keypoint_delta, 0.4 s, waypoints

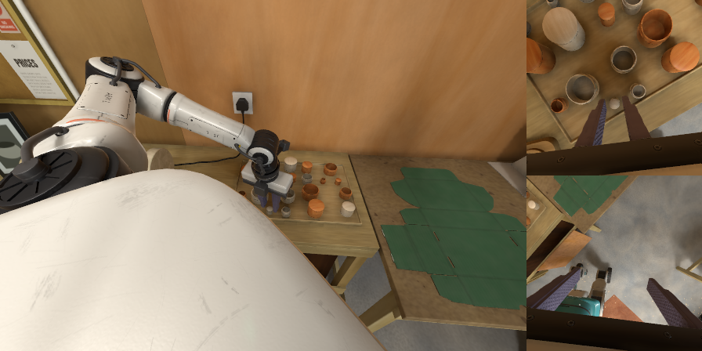R 380 81 -79, 0 100 0, 55 0 -84, 128. L 21 530 414, 8 98 15, 89 0 -46, 31. Base. Head 57 44. Camera 1358, 0 69 72, 100 0 0

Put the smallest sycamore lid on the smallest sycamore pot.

R500500500 L500514500472500514527500486 B500500500
